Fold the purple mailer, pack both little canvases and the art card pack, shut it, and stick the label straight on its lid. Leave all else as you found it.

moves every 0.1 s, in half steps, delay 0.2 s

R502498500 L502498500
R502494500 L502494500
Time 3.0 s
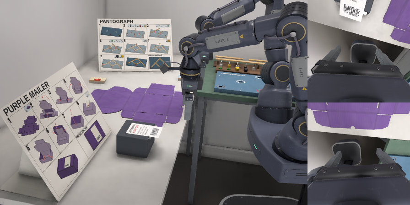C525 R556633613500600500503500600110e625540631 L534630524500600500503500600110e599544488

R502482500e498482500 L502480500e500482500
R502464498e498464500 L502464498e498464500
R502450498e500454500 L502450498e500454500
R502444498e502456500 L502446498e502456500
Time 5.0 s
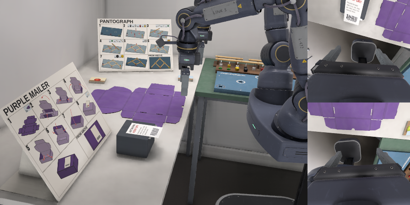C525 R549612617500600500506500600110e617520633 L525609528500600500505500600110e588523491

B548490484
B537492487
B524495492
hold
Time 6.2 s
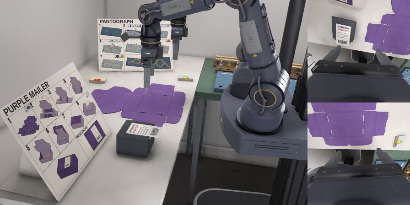C525 R529612628500600500511500599110e599520640 L501610540500600500510500599110e563523500

R493504503502498498500
R486508510507494497500
R478514515511490494500e458510510
R467522517511488492500e443518518
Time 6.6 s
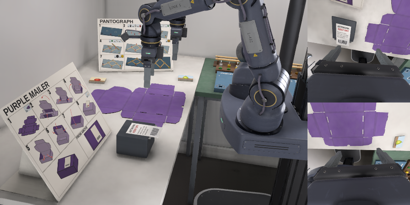C525 R528613629502600502509498600110e596520640 L501610540500600500510500599110e563523500

R458530522511486492500e431526526
R452534525511484494500e428536534
R447540528509486495500e426548546
R443546530505488497500e429562554
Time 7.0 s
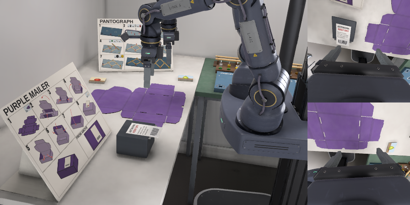C525 R517621634508599512496488599110e582526645 L501610540500600500510500599110e563523500

R440550534500490498500e436572563
R439552539496494501500e445584573
R446548547493500503500e462590577
R452546553491504507500e476596577
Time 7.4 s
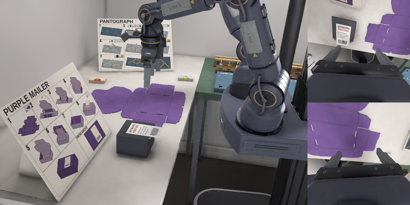C525 R506630641508599512491489599110e569541659 L501610540500600500510500599110e563523500

R459542557491508509500e491592571
R469538560491512509500e501586563
R477530557493514509500e508576552
R486526554493514507500e514568545
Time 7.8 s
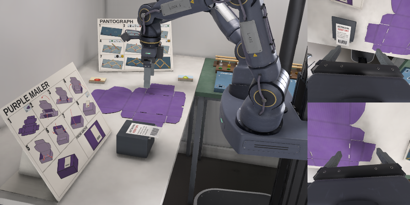C525 R497640653504600504496496600110e566560674 L501610540500600500510500599110e563523500

R492518541495512505500e512550530
R498512528497508504500e509532520
R500504512500504502500e505514509
hold
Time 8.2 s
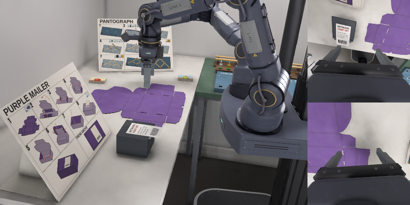C525 R494644663500600500506500600110e569571681 L501610540500600500510500599110e563523500

R500498498
hold
hold
hold
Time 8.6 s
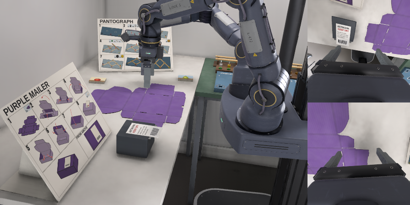C525 R494645663500600500506500600110e569572681 L501610540500600500510500599110e563523500

R502496498
R503496496
R503496496
hold
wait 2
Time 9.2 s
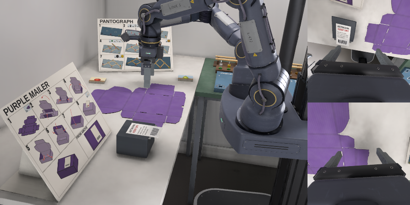C525 R494644663500600500506500600110e569572681 L501610540500600500510500599110e563523500

L502500500500502500500
L501506506498508500500
L499514518494520499500
L497522532490532499500e463518519
L497532544488544496500e448526523
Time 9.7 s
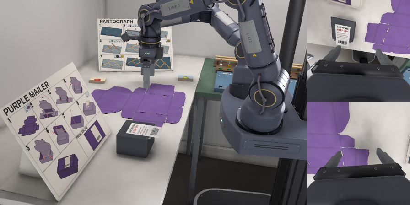C525 R494644663500600500506500600110e569572681 L501611542501600498518502598110e561524502

L500542557489556494500e439534529
L501548571489566494500e432544536
L504554580491570495500e427554540
L507556588493574495500e425562539
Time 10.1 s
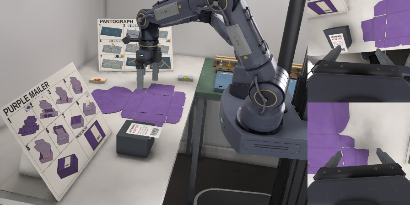C525 R494644663500600500506500600110e569572681 L500620555502599489554509583110e548531508

L510556593497576493500e425570539
R502498498 L515556599503574492500e429580540
L518550594507568493500e438582535
L521546592509564495500e443586532
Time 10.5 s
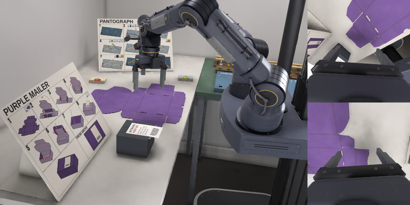C525 R494644663500600500506500600110e569572681 L502632575499599486590507542110e533545516

L518538582511554496500e453582529
L517534573513546496500e462578525
L515524561513538496500e471568520
L513518548510530498500e478558515
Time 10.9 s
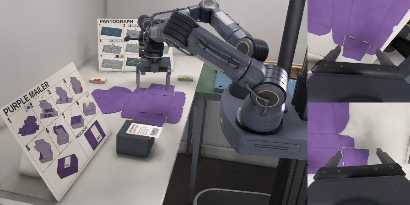C525 R494644663500600500506500600110e569572681 L505641593499600493600501501110e523563523

L509512534508520499500e484544510
L507508521506512499500e491528505
Le496516501
L502500500502502500500
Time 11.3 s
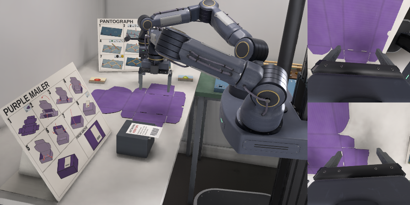C525 R494644663500600500506500600110e569571681 L507644602500600499599500484110e519573525

hold
hold
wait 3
L503496496
hold
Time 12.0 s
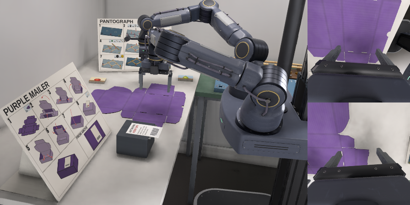C525 R494644663500600500506500600110e569572681 L507644602500600500599500483110e519573525

L503498496
hold
hold
R500518498500500500460 L500536498500500500486
R501538496500500500460 L500574498
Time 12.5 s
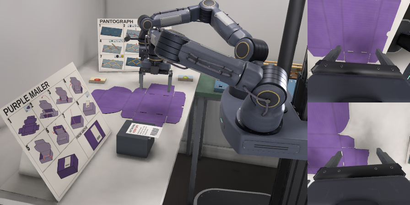C525 R494644663500600500506500600110e569572681 L507645602500600500599500483110e519573525

R501550496500500500460 L500592498
R501544496 L500586498e489550508
R501526496500500502460 L503570496e491544505
R500506498500500502460 L503548496e495528503
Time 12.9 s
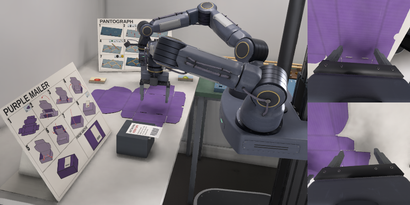C525 R494654662501600500506500600080e567576682 L507662602500600500599500483096e517582527

R502498498500500500460 L505526497e498516502
R500500500500500500460
R500500500500500500463
hold
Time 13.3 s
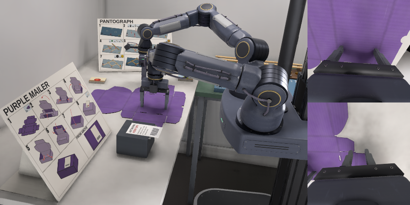C525 R494655662500600500506500600023e567577682 L507665602500600500599500483096e516584527

R500496498
hold
hold
hold
R500532498e495522503
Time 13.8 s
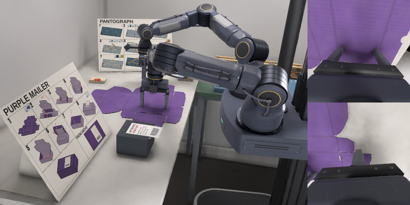C525 R494655662500600500506500600000e567577682 L507665602500600500599500483096e516584527

R501562496e489538504
R501558496e490532502
R499532494e494520501
R498512488
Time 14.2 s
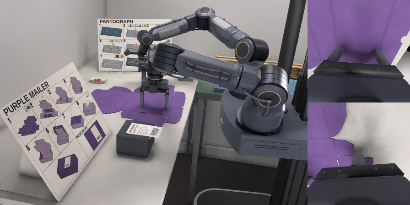C525 R494665662500600500506500600000e565582683 L507665602500600500599500483096e516584527

R499502482
R498500484501502504500
R500500490500502510500
R499500492499502520500
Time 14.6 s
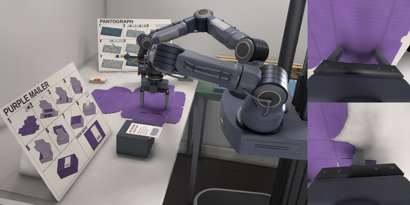C525 R494666660499600501507499600000e565583682 L507665602500600500599500483096e516584527

R499498492500502528500
R499496492501502533500
R500496490501504531500e540488516
R500496490499514520500e523494509
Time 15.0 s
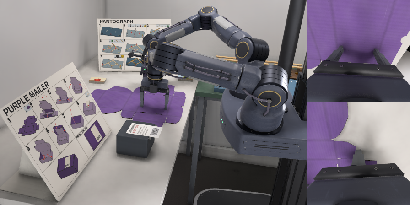C525 R494665660481598503509499600000e572579686 L507665602500600500599500483096e516584527

R502496488497520508500e504496501
R502490488490512502500
R500484488484502502500
R500478486475494502500
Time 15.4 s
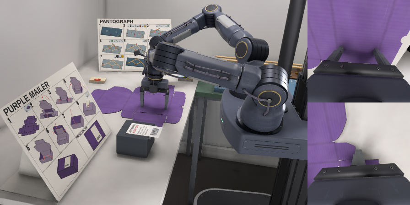C525 R494665660472596504519501598000e575578687 L507665602500600500599500483096e516584527

R498474484469492501500
R497470477466490499500
R495466467466488495500
R493464452475490488500
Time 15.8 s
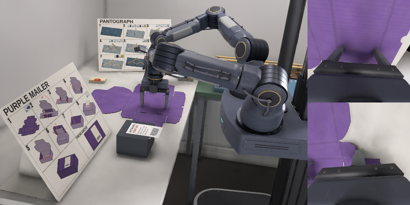C525 R493659658472595484515521597000e581582690 L507665602500600500599500484096e516584527

R491468436486492484500e458506486
R488484429494496483500e443504477
R488502433496498483500 L505526495
R491522438496500485500
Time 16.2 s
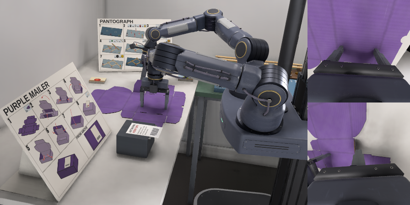C525 R491654647483595472513530594000e574583687 L507665602500600500599500484096e516584527

R493538452498500490500
R497546469499500494500
R498542486
R501530494e492522499
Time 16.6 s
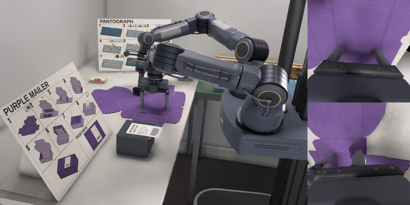C525 R490661637492595470515531594000e565587683 L507665602500600500599500484096e516584527

R502510498502500500500
R510484503508500499500
R521464507516500498500
R543458509523500497500
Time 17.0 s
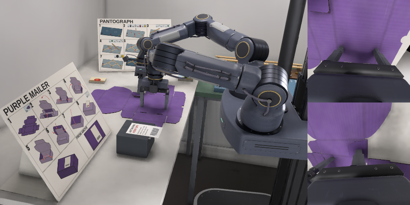C525 R490663636492596472515529595000e564588683 L507665602500600500599500484096e516584527

R567468512525500496500e532440503
R584488523519498495500
R588506531513496496500
R592514536509494495500
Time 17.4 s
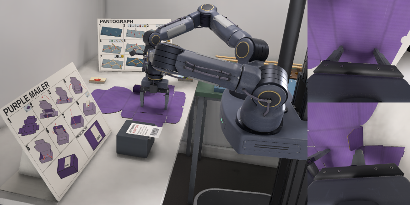C525 R505657640495599489515512598000e571575684 L507665602500600500599500484096e516584527

R594516536509492495500e566476518
R594516536509492495500e566480516
R590516534509494495500e563476510
R590516534509494495500e562472503
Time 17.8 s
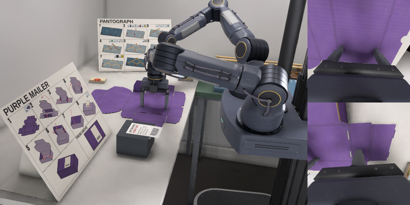C525 R523660648497600494511506599000e585569687 L507665602500600500599500484096e516584527

R584516531509494497500e559476501
R556518519
R520522501502498498500
R498514488
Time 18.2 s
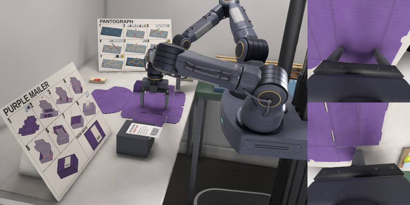C525 R539665654499600500507500600000e596565688 L507665602500600500599500484096e516584527

R496504483
R498502486501500504500
R500502488500500510500
R500500490499502520500
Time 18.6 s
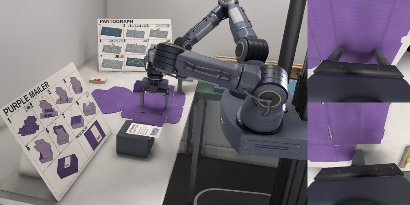C525 R539666653499600501507499600000e594565688 L507665602500600500599500484096e516584527

R500498490500502528500e540494502
R500498490499502532500
R500496490499504530500
R500496488499514520500
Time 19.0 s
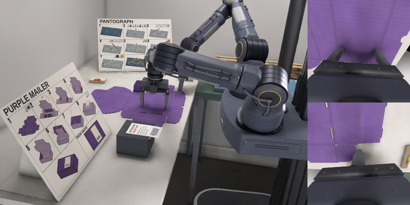C525 R539665653481598503509498600000e602563688 L507665602500600500599500483096e516584527

R502496488497522508500
R502492488490514502500
R500486488482500501500
R498480486473494502500
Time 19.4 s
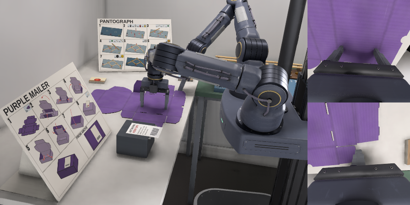C525 R539665652473596505520501598000e605563688 L507665601500600500599500483096e516584527

R498476486469492501500
R495470479468490499500
R493464469466488495500
R491462452475490490500
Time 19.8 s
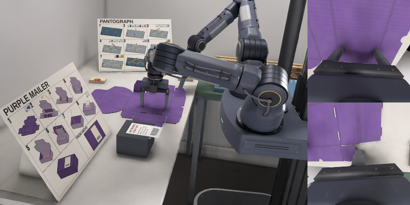C525 R539659650474595481514523596000e613561687 L507665601500600500599500483096e516584527

R489468438486494486500e463506505
R486484433494496483500e441502505
R488502433496498483500
R489524440496500485500
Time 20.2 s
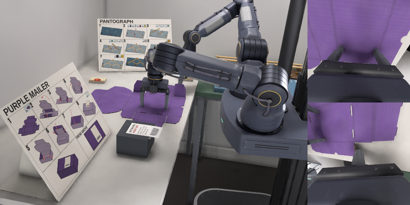C525 R536654637485595471513530594000e608563688 L507665601500600500599500483096e516584527

R493538452498500490500
R497546469
R498544486
R501528494e487524506
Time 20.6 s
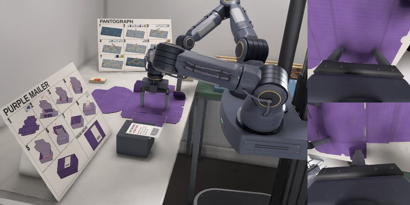C525 R535662629491595470515531594000e593567689 L507665601500600500599500483096e516584527

R500510498
R495484505509502497500
R484464512515502496540
R462458523521500497540
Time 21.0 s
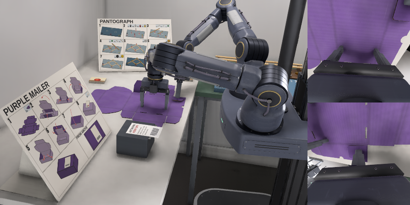C525 R534663629492596472516529595000e591568689 L507665601500600500599500483096e516584527

R449468533525500496540
R460482522517500496540
R485492508506500499540
R500498500502500500540
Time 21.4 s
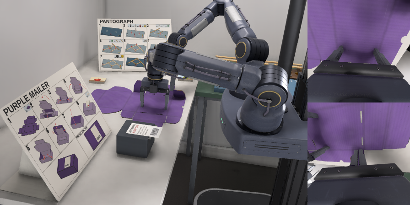C525 R526656634495599486516514598018e584562684 L507665601500600500599500483096e516584527

R502500498500500502528
hold
R502498500500500500500
R500498498
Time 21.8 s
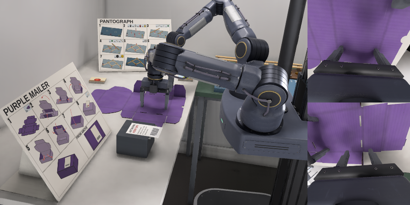C525 R526656634494599486516514598060e584562684 L507665601500600500599500483096e516584527

Re499506504
hold
hold
hold
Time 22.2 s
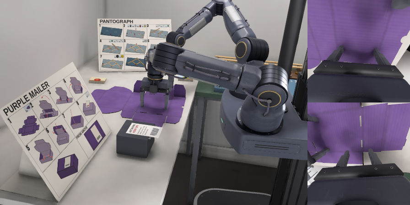C525 R526656634494599487516514598060e584562684 L507665601500600500599500483096e516584527

hold
R500500500
R500502500
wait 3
R475504480500500500536 L500494498500500500460
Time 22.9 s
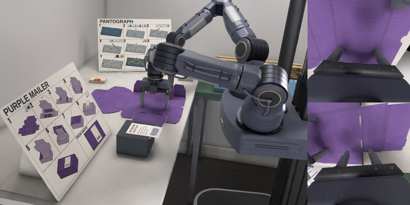C525 R525657634494599487516514598060e584563684 L507665601500600500599500483096e516584527

R447508462 L493468493500500500460
R440512453504500499500 L470460471500502500460
R448514454510500498500e418526469 L448468442500506500500e494490448
R462522460517500494500 L434482427500506500460e493500438
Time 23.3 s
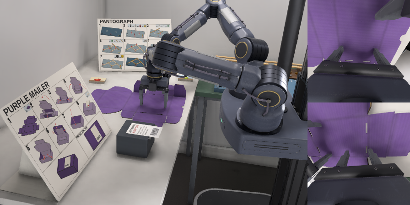C525 R517659628495599487516513598067e573566681 L504660599500600500598500482081e516581524

R472528470522500491500 L434486427500506500460e496498443
R489534482515502494500 L436484430500508500460e498500449
R501538492 L434486427500508500460e500502449
R504524499 L438486430500506502460e501502456
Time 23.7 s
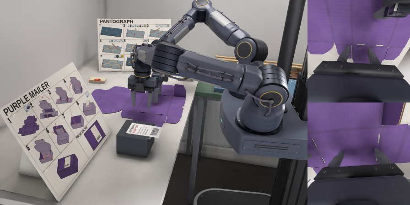C525 R510665621500600500517500599096e558571673 L490657584501600500597500477055e516580512

R504520499 L441490436500506502460
L460494458500504500500
L483496481
hold
